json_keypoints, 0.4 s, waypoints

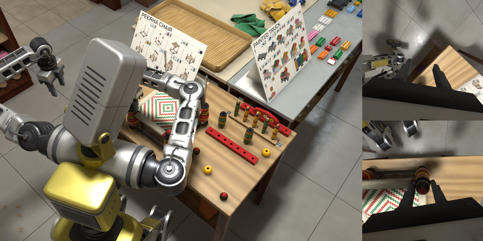R 412 91 872, 0 1 -100, 20 98 1, 41. L 349 379 942, 0 0 -100, 100 5 0, 54. Base. Camera -367 -395 1899, 59 20 -78, 32 -95 0
{"right": {"points": [411.5, 89.5, 992.1, 405.6, 61.3, 871.7, 417.7, 120.6, 872.5]}, "left": {"points": [349.1, 379.4, 1062.2, 386.2, 381.0, 942.3, 312.3, 377.2, 942.2]}, "base": [0.0, 0.0, 0.000]}

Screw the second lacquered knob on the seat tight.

{"right": {"points": [412.2, 89.5, 992.5, 427.1, 64.9, 872.1, 396.5, 117.1, 872.9]}, "left": {"points": [349.2, 379.3, 1062.3, 386.3, 380.9, 942.3, 312.4, 377.2, 942.2]}}
